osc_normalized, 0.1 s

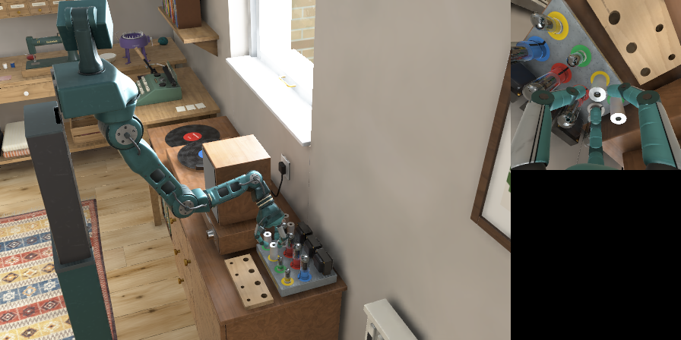R 553 -28 106, 10 -6 -99, -32 94 -9, 39, tips 0 -27 151, 25 14 151, -24 14 152. Base. Camera -38 -1359 1295, 31 79 -52, 92 -38 -2

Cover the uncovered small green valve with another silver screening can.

[0.034, 0.022, 0.093, 0.001, 0.025, 0.070, 0.49, 0.000, -0.005, 0.006, -0.009, 0.000, 0.003, 0.000, 0.000, 0.000, 0.000, 0.000, 0.000]
